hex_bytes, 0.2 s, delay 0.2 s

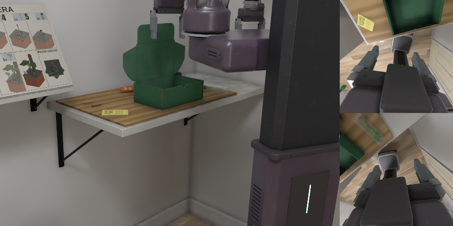R 324 194 1681, 0 100 0, 92 0 38, 94. L -2 158 1435, 0 100 0, 92 0 38, 94. Base. Camera 434, 1 29 96, 100 -3 0

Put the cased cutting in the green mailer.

800800800800800800000800800800800800800000955712821
